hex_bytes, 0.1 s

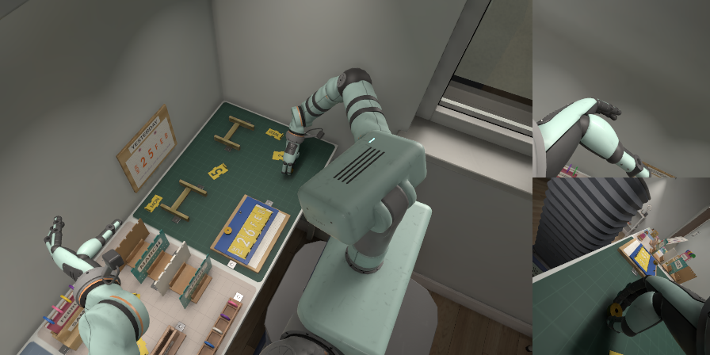R 86 1181 823, 1 100 0, -47 0 -88, 18, tips 13 25 104, 20 56 105, 5 55 105. L -304 609 312, 1 28 96, 100 1 -2, 81, tips 13 10 103, 18 -89 104, 3 -89 105. Base. Camera 1196, 0 83 55, 100 0 0

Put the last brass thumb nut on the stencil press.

800800800800800800F57800800800800800800800800800800800800800800800000800800800800800800800800800800800800
